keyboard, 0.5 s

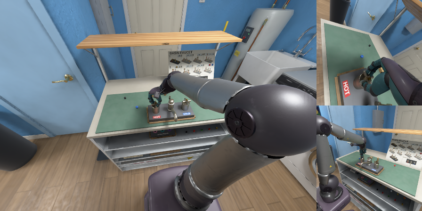R -18 464 469, 0 100 0, -77 0 63, 25, tips 15 26 124, 23 67 125, 7 67 125, -10 43 56, -22 42 51. Base. Head -7 46. Camera 580, 0 72 70, 100 0 0

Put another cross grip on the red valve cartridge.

> z16 thumb -2 -28 5 index 1 19 2 middle 1 18 3 ring 0 -1 2 little 0 -1 1
